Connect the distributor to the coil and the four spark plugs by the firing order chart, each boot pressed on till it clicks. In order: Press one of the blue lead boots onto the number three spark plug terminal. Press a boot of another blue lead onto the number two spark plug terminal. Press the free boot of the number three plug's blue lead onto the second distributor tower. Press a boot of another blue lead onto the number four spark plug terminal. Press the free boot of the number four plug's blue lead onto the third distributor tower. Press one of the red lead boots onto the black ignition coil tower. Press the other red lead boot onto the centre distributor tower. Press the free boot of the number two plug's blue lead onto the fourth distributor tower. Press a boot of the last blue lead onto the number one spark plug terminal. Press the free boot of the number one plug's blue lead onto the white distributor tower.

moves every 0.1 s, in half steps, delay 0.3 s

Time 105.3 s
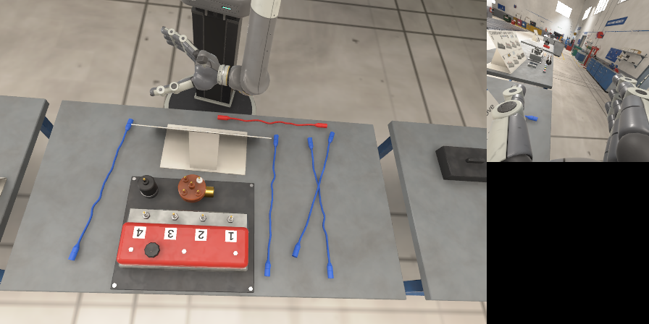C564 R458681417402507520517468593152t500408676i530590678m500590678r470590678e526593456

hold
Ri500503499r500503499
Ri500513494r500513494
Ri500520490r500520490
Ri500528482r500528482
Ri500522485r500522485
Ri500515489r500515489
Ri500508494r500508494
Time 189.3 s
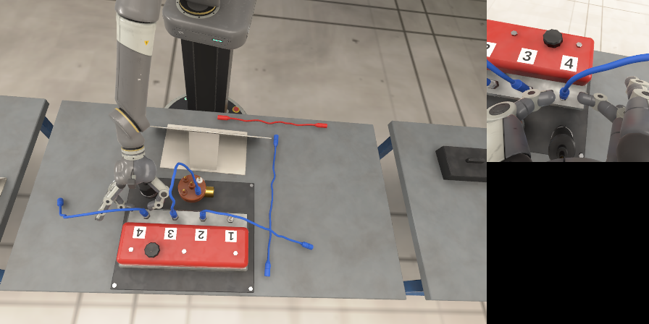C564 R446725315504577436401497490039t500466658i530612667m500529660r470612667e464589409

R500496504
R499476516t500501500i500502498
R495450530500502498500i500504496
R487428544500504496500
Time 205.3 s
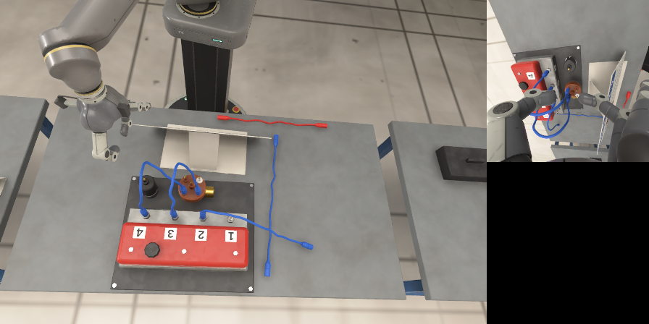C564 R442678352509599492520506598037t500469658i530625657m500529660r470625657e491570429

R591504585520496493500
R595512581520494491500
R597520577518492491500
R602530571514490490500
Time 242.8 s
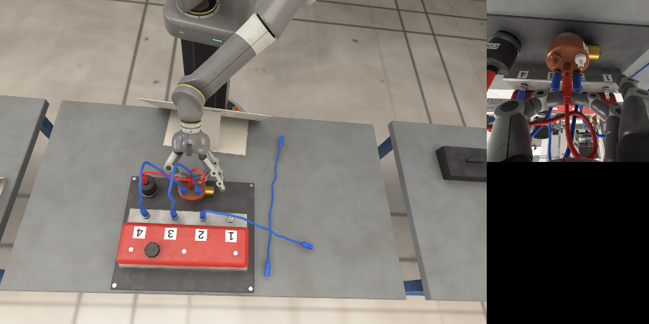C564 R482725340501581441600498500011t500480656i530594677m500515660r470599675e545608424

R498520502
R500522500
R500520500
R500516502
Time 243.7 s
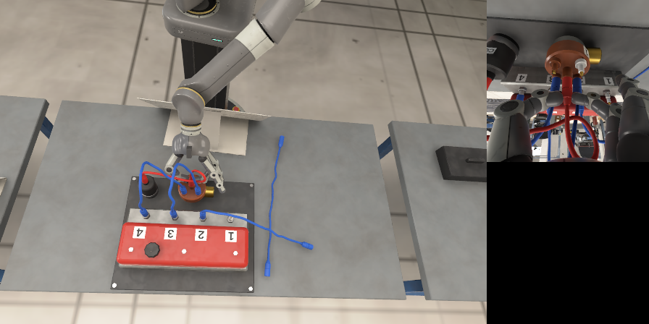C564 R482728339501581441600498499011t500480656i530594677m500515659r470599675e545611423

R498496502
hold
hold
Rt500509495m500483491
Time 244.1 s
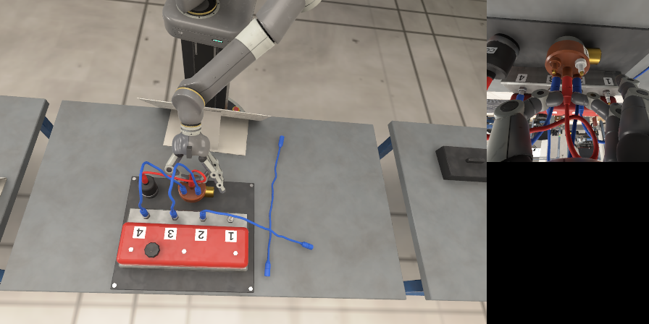C564 R482728339501581441600498500011t500480657i530594677m500515660r470599675e546611423

R500498502t500499500m500499500
Rt500498500m500501500
R498498502t500497500m500502500
R498498502t500497499m500503499
R498496504t500492501i500509496m500509499r500507496
R500492506t500491501i500517491m500514499r500514491
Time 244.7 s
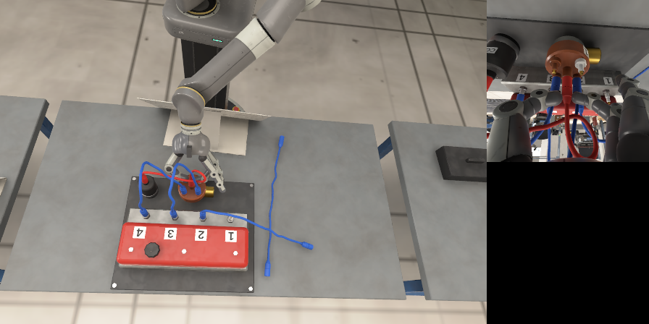C564 R482727340501581441600498500016t500478657i530594677m500517661r470599675e546610424

R500490508t500493501i500523486m500511500r500519487
R498494506i500519487m500505500r500517488
Ri500512491r500512490
R500500500i500508493r500507494
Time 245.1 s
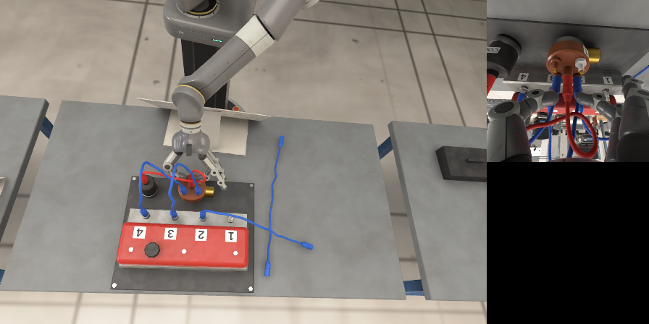C564 R482726341501581441600498500035t500470658i530609669m500529660r470611668e545609425

hold
R500498502i500504497r500505496
R500492506502498498500
R500482512504496494500
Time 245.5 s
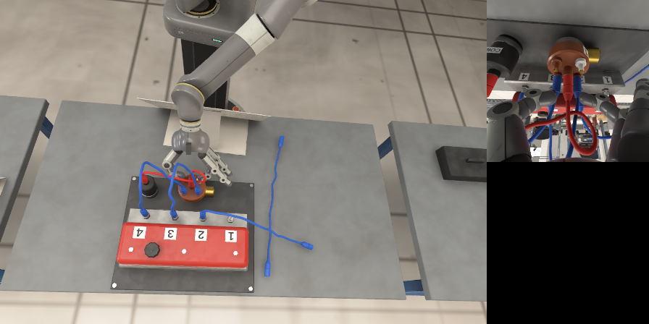C564 R482726341501581441600498500037t500469658i530622659m500530660r470620661e545608425

R500470514508494490500
R500460514510490486500i500502498e450440498
R500450510513488484500e436432498
R500440506515486479500e426428498
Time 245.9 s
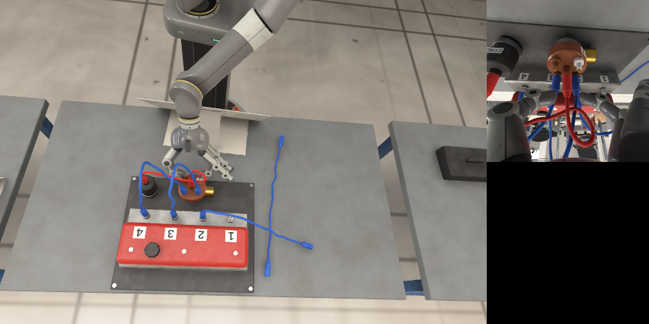C564 R482722343506582444600494502037t500469658i530623659m500529660r470625657e541602425

R500432502513484478500
R498428504509482478500
R496424514502478486500
R493422530494470496500
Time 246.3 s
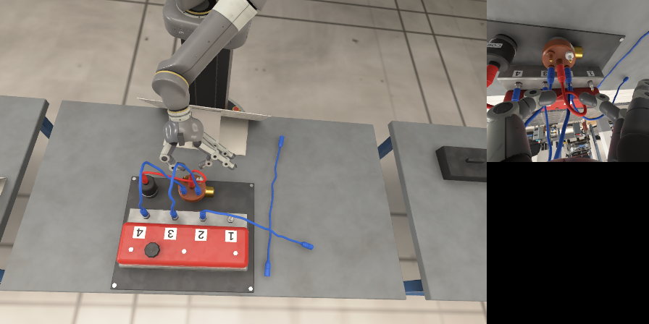C564 R483709345523585453597480511037t500469658i530623659m500529660r470625657e526587425

R491426540486458504500
R487434542480450509500
R491446536478446511500
R501454530476446513500
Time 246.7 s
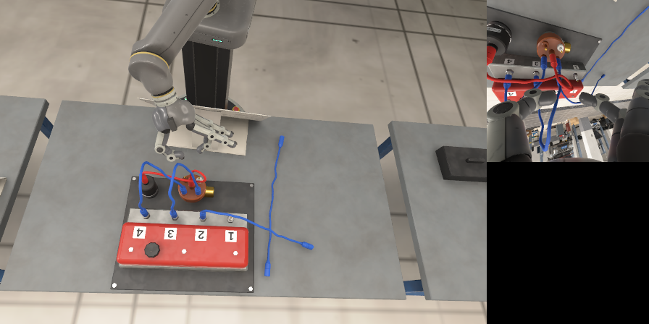C564 R482693351537582456591477534037t500469658i530623659m500529660r470625657e513573433

R515458520476446513500
R526462511476448513500
R538466499476448515500
R552470488476448515500
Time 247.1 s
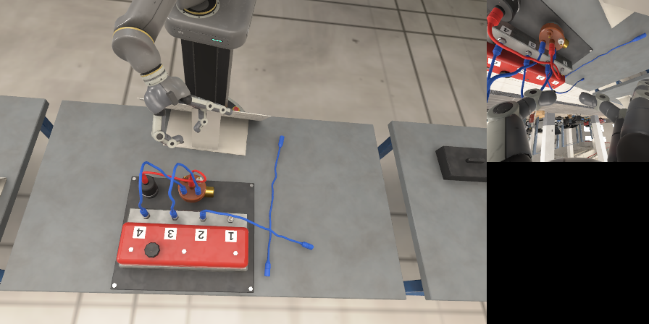C564 R483682358546578458571495570037t500469658i530623659m500529660r470625657e501564443

R567474478478448513500
R579478469478446513500
R589484459476446513500
R597488455476448513500e533520475
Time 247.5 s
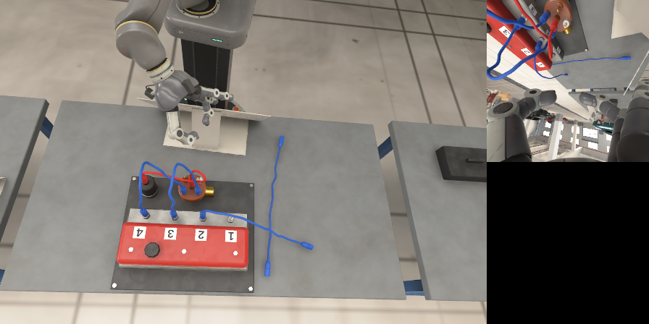C564 R494675356553577465537516591037t500469658i530623659m500529660r470625657e498562447

R598492451476448513500
R598498449476448513500
R594502447476450515500
R588504449477450517500
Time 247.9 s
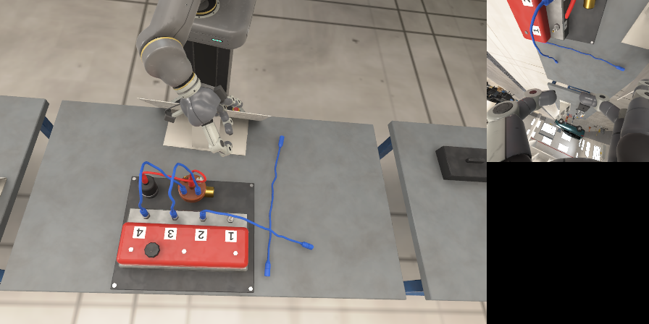C564 R515672346557578474495535594037t500469658i530623659m500529660r470625657e504566442

R583508455477450517500
R575512460477452519500
R565516464475452521500
R557518468475452521500
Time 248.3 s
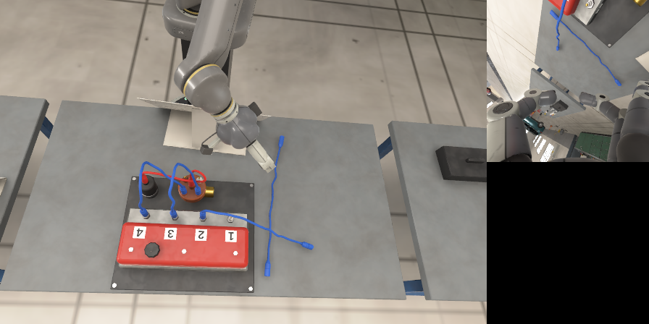C564 R534673335555582484455546576037t500469658i530623659m500529660r470625657e512573434

R549522472477452523500
R543526473477452523500
R539528475479452523500
R535530477479452523500e531534483
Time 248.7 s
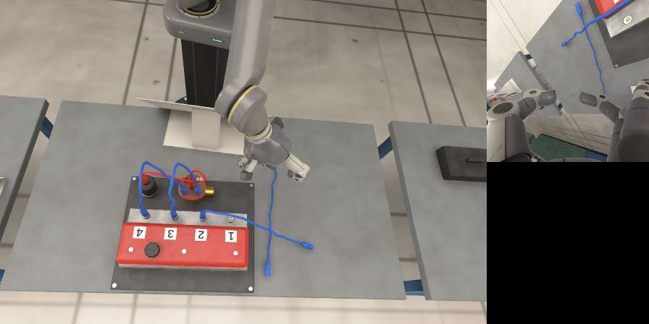C564 R547678328546588488423546544037t500469658i530623659m500529660r470625657e518580428

R533534481479452523500
R529536481479450523500
R527538479481448521500
R523542479483450521500
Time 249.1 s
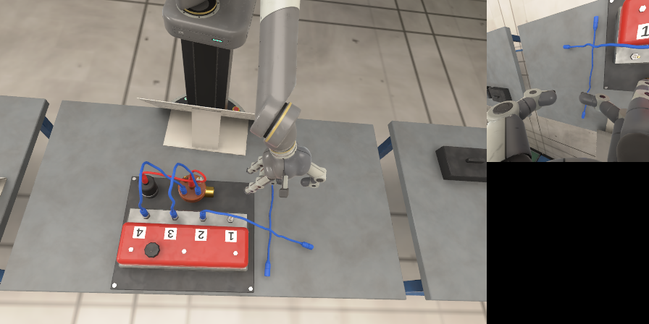C564 R555685323534593489406535505037t500469658i530623659m500529660r470625657e524588423

R525544479483450519500
R525544479483448519500
R523548477483446517500
R523550475482446515500
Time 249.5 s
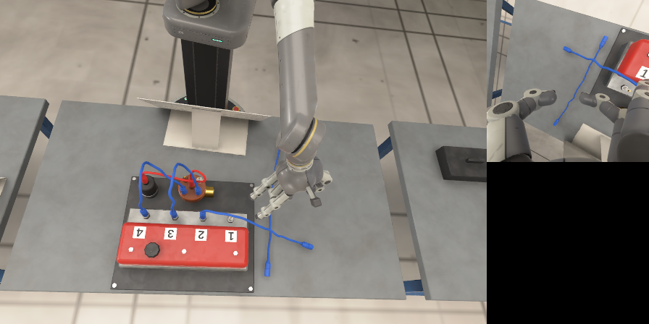C564 R561694318524596488409518463037t500469658i530623659m500529660r470625657e528596419

R523554475484446513500
R525556475484446513500
R525560473482446511500
R523562471480446509500
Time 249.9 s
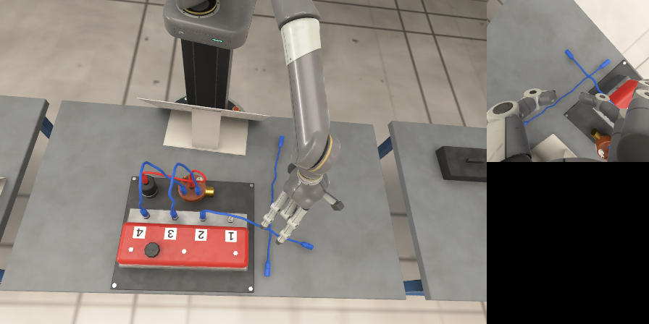C564 R566705313517597485432501427037t500469658i530623659m500529660r470625657e530605413

R523568469478446509500
R525574469476448509500
R527582469476452509500
R527584469476456509500
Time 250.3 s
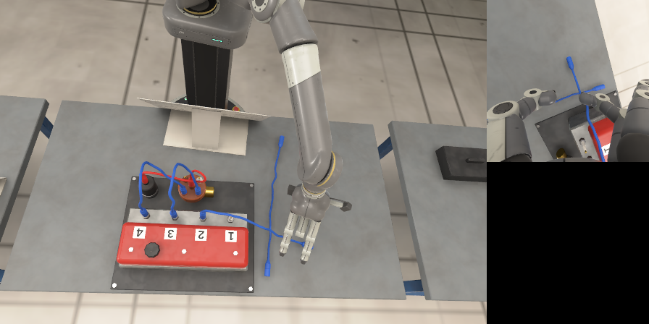C564 R572719306517596479469485406037t500469658i530623659m500529660r470625657e531616408

R519578475480466509500
R511566482484480505500
R508548488490490502500
R504532494496496500500
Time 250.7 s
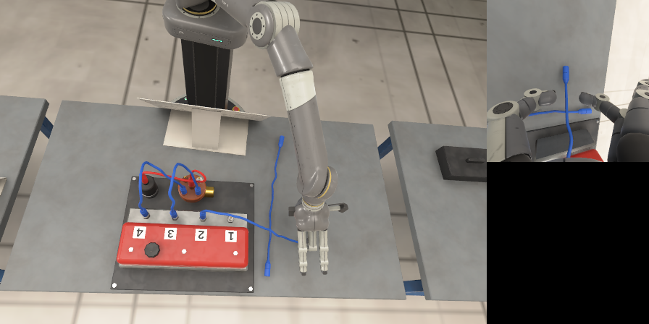C564 R577737300518594470503469405037t500469658i530623659m500529660r470625657e532630403

R502516496
hold
hold
hold
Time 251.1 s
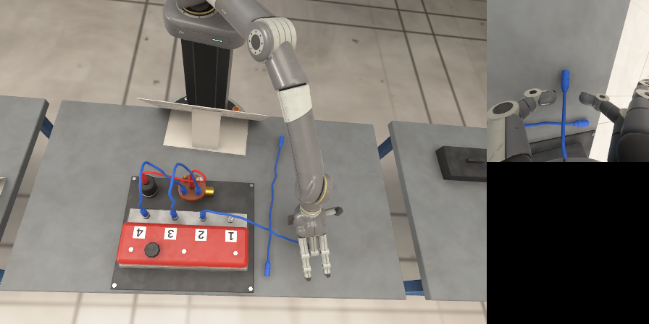C564 R578745297519593467508465407037t500469658i530623659m500529660r470625657e532636402

hold
R500512496498498496500
R500526492498498494500
R500536490500498492500
R502534490500496492500
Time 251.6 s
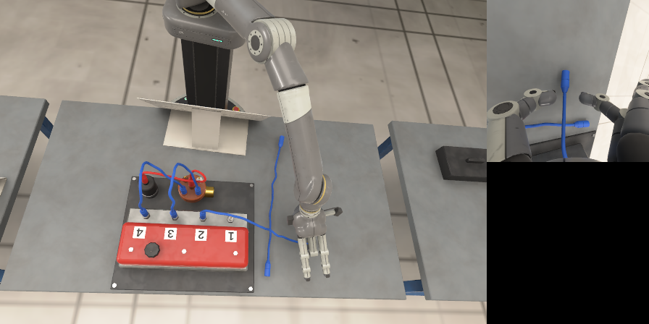C564 R578745297519592466508464407037t500469658i530623659m500529660r470625657e531637401

R502528492
R502522496
R502512498
hold
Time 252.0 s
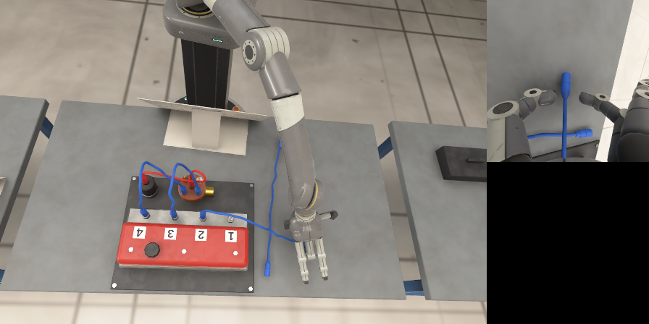C564 R579753295524591467508464407037t500469658i530623659m500529660r470625657e528644399

hold
hold
Rt500504500i500502498m500496500
Rt500505500m500495500
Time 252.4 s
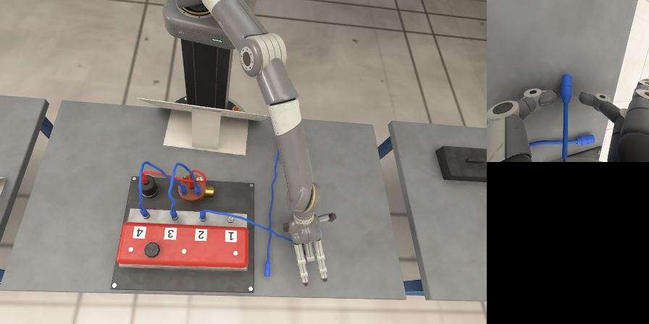C564 R579755295525591466508463407037t500469658i530623659m500529660r470625657e528646398

Rm500495500
Rt500503500m500495500
Rt500503500m500495500
Rm500495500
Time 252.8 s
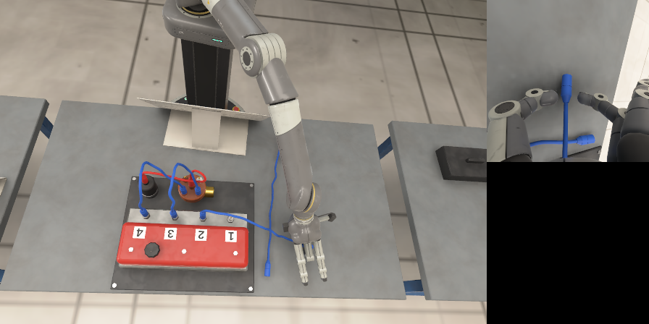C564 R579755295525591466508463407029t500473658i530622659m500525660r470625657e528646398

Rt500503500m500495500
Rt500503500m500495500
Rt500504500m500495500
Rt500504500m500495500
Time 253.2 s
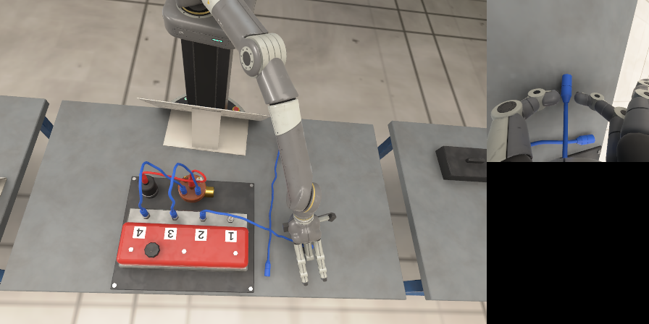C564 R579755295525591466508463407021t500475658i530622659m500520660r470625657e528646398

Rt500504500m500495500
Rt500503498i500502498m500494497r500498501
Rt500509494i500499501m500484490r500495504
Rt500516490i500495504m500474482r500493506
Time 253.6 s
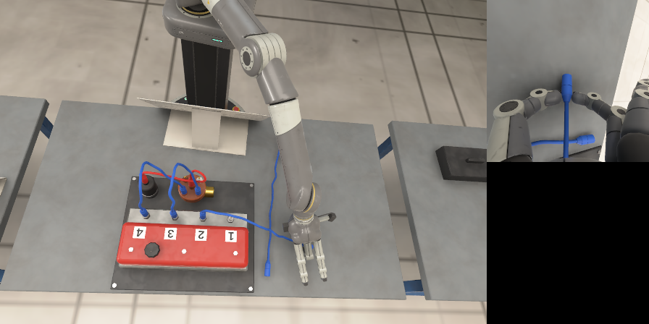C564 R579755295525591466508463407014t500478659i530622659m500516661r470625657e528646398

Rt500517489i500492506m500473480r500492506
R500500500t500518490i500491507m500471481r500492506
Ri500492506r500492506
Ri500492505r500492505
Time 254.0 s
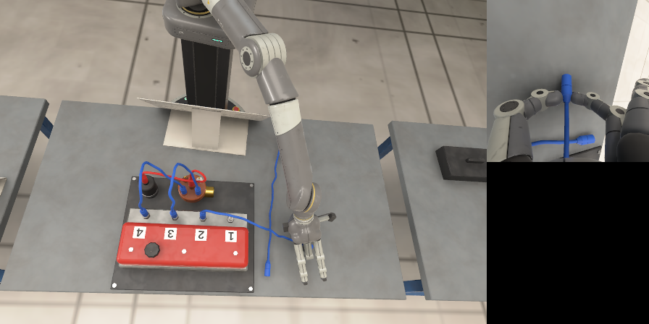C564 R579755295525591466508463407011t500480657i530617663m500514659r470619662e528646398

Ri500494504m500471480r500492505
R500496502i500495503r500492505
R498474504i500494503r500492505
R496446508498498502500i500495503r500492505e510442514
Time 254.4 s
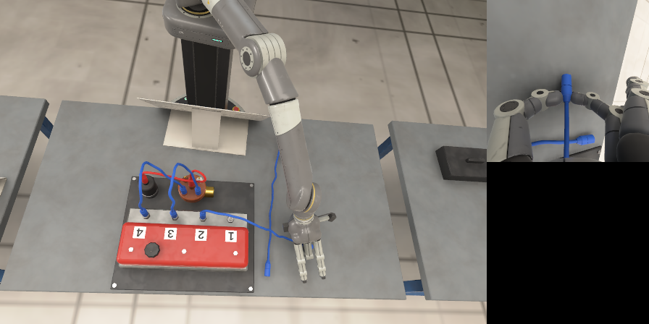C564 R579755295525591466508463407011t500480657i530607670m500514660r470609669e528646398

R493422516496496506500i500496502r500491504
R489414526494492510500i500496502
R483408535492488514500
R475404545493486518500
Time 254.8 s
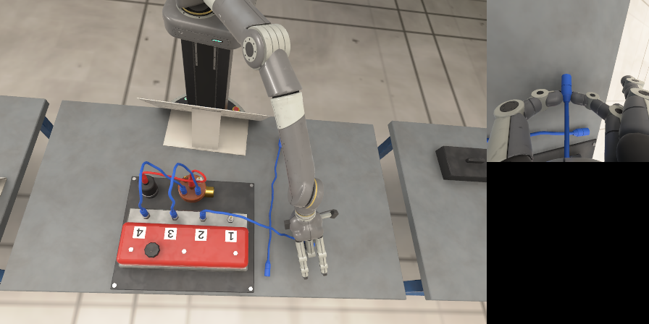C564 R578745297524591465510462408011t500480657i530602673m500514660r470599674e530634401

R474402555491484520500i500497501r500499501
R470404561489482522500
R464406565489478524500
R458410569487474528500i500497501
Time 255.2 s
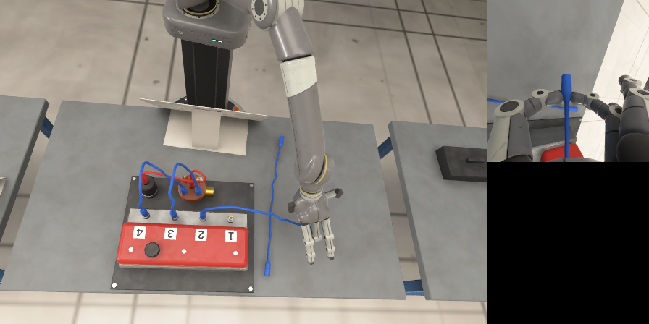C564 R574724306517590461525457413011t500480657i530599675m500514660r470595676e532609412

R454416572485472529500
R450424574485470529500
R446434572485466529500
R442446570485464529500
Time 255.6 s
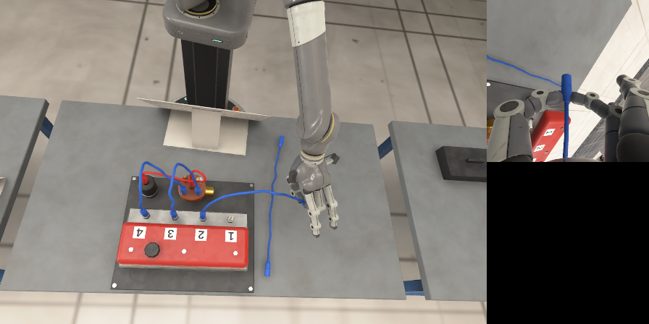C564 R565704321509588453549455425011t500480657i530595676m500514660r470595676e531587430

R438458566483464529500
R434466564483462529500
R428476562483458527500
R418484561483454527500
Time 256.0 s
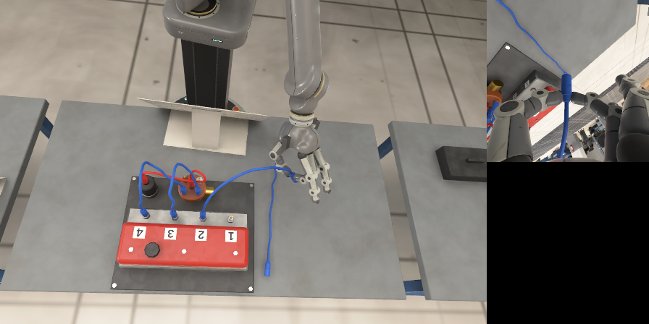C564 R553692336506582443575459448011t500480657i530594676m500514660r470594676e525572448

R410494555483452527500
R406504549485454525500
R407510539491458522500
R413512527497462518500
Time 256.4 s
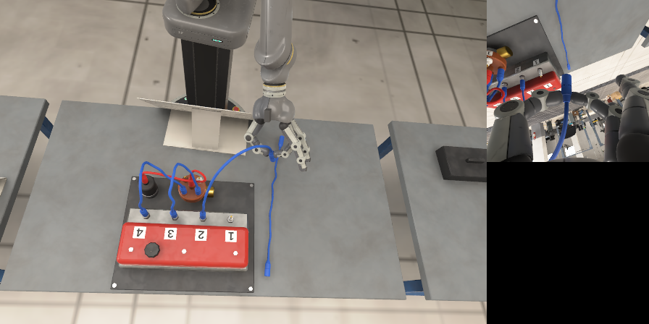C564 R535688350512576436594471483011t500480657i530594676m500514660r470594676e516563460

R425512516500470514500
R436512510502478512500
R442512504506482510500
R442510498508482508500
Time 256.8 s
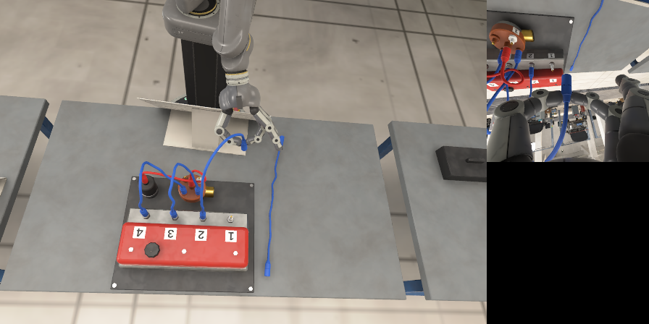C564 R517690356521575437598484513011t500480657i530594676m500514660r470594676e502559459

R434512492508484508500
R430516492510482508500
R419524485514480508500
R403532477518480505500
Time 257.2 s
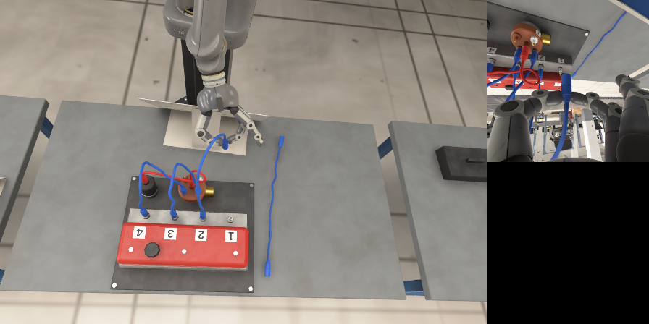C564 R504693357524579444596490526011t500480657i530594676m500514660r470594676e495559454

R401544471514484502500
R413554467506490496500
R441566466494498490500e483556401
R465576469484506489500e481560407
